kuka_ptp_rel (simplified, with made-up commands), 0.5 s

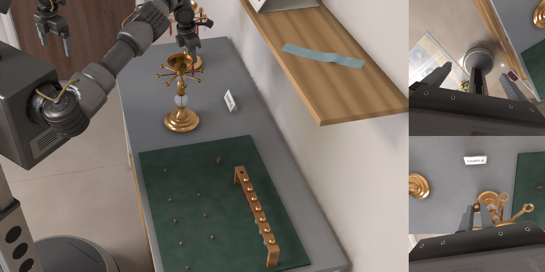R joints 110 3 -133 46 -69 33 -14, 714 -214 261, 14 -9 -99, -51 -86 0, 17. L joints 135 20 -102 130 -64 34 -157, 368 121 364, 0 0 -100, 0 -100 0, 110. Torso joints 763. Base. Camera -570 -1138 1312, 61 41 -68, 57 -82 1

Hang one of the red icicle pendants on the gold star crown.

R: GRIP(29.5)
